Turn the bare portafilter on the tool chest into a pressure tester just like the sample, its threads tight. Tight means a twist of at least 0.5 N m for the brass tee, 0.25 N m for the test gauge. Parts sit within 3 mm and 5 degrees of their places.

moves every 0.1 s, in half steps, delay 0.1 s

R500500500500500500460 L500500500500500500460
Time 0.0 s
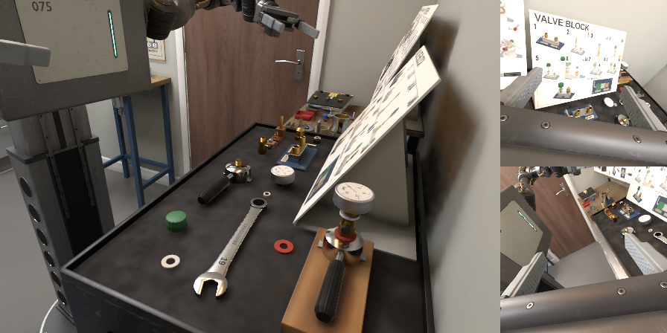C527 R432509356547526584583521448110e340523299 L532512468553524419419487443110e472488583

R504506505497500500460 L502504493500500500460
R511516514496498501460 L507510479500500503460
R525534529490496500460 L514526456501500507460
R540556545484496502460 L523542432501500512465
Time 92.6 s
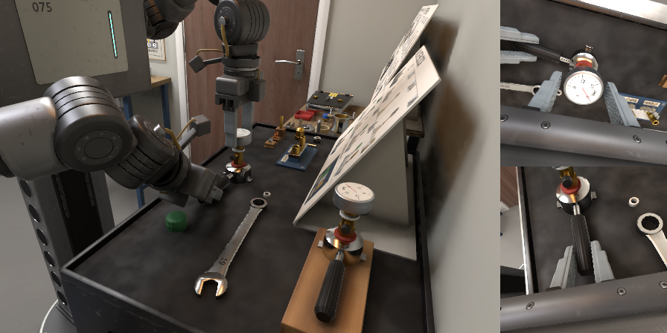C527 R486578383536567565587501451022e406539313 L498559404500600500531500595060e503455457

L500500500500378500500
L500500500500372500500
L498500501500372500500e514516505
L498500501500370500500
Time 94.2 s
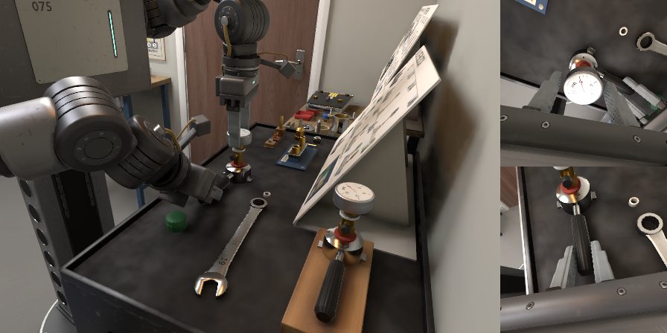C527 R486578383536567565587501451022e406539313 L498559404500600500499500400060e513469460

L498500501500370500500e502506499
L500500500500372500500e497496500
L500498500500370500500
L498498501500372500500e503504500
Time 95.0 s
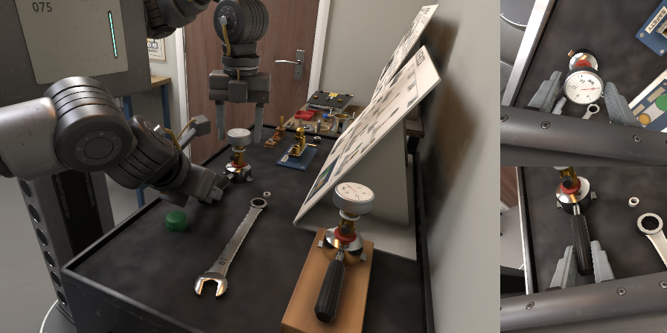C527 R486578383536567565587501451022e406539313 L498559404500600500600500505060e513469460

hold
hold
hold
L498500501500500500492
hold
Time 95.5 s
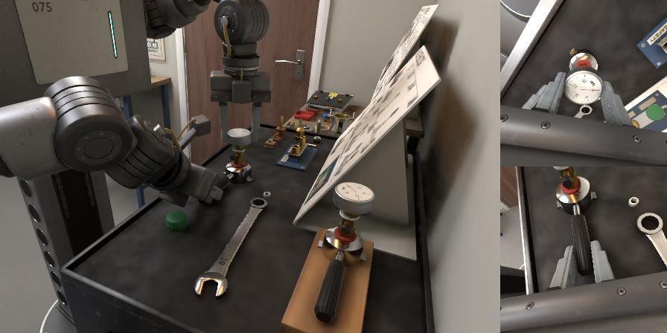C527 R486578383536567565587501451022e406539313 L498559404500600500600500509049e513470460

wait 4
L498502501
hold
hold
L498502501500548500500e494488499
L498502501500596500500
L498502501500624500500
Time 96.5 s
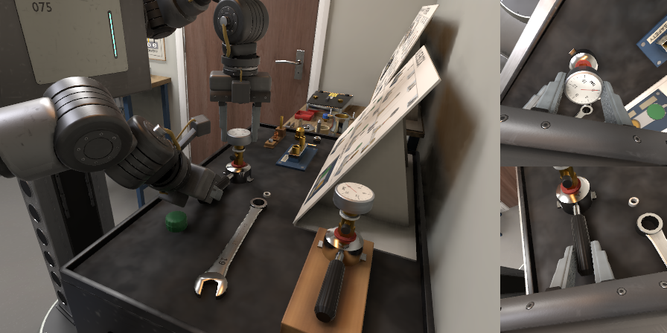C527 R486578383536567565587500451022e406539313 L498559404500600500600500490049e513468460

L498502501500626500500e489480499
L500502500500626500500
L500502500500626500500
L500502500502626499500e486482495
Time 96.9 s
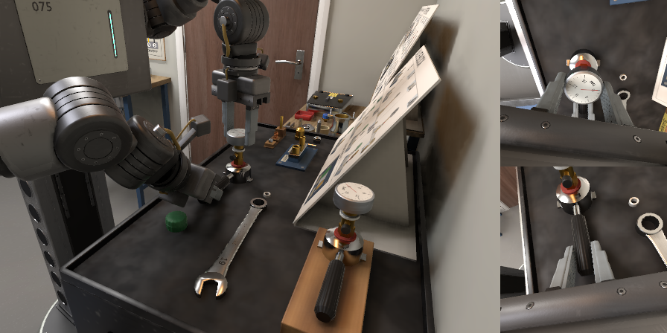C527 R486578383536567565587500451022e406539313 L498559404500600500558500419049e511464460

L500502500502626499500
L500502500502626499500e482478494
L500502500502626499500
L500502500502626499500
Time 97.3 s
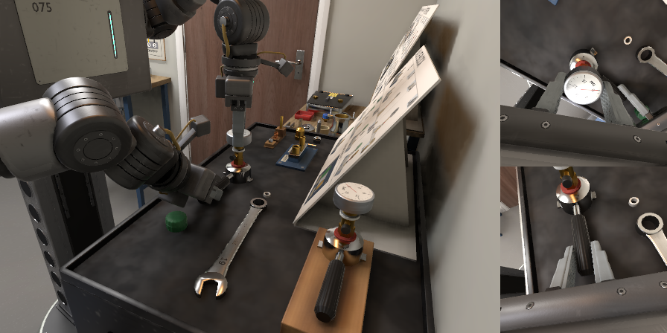C527 R486578383536567565587501451022e406540313 L498559404500600500477500403049e508460459

L500502500502626499500e482478494
L500502500502626499500
L500502500500628497500
L500502500499628498500
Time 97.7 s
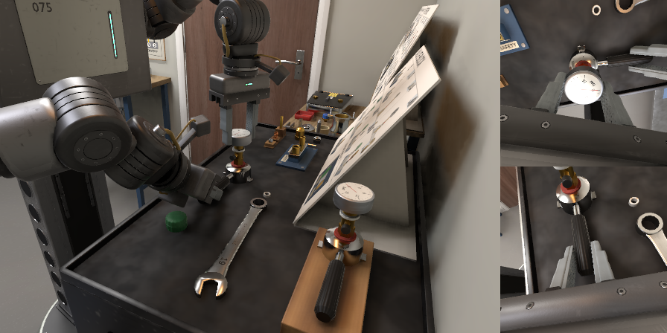C527 R486578383536567565587500451022e406540313 L498559404499600500412500453049e505457458

L500502500499628498500e495494496
L500502500499626498500
L500502500500626497500e500502497
L500502500500626497500
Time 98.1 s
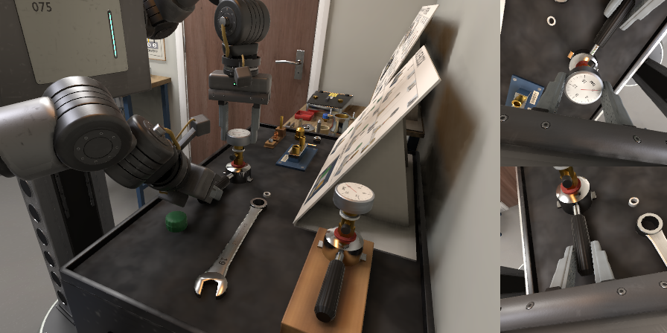C527 R486578383536567564587500451022e406539313 L498559404500600500407500536049e504455458

L500502500500618500500
L500502500500580500500
hold
L500502500499508498500
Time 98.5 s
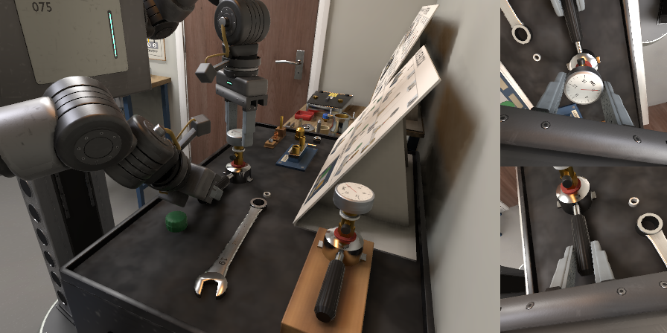C527 R486578383536567565587500451022e406539313 L498559404500600500448499586049e503454457

hold
hold
L500502500500508500500e510510503
L500502500500518500500e516516505
